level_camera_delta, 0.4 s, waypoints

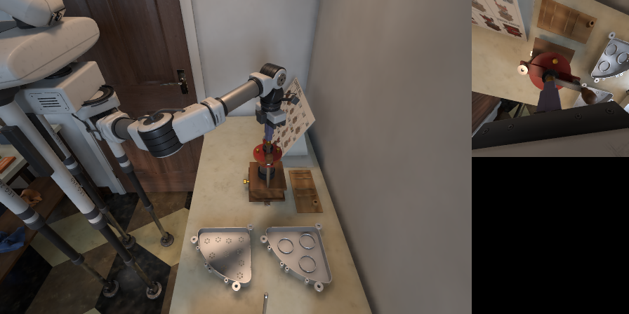R 92 507 663, -1 100 0, 49 0 -87, 0. Base. Camera 786, -3 67 74, 100 5 0

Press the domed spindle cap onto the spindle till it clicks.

R499513503500500500500 B500500500
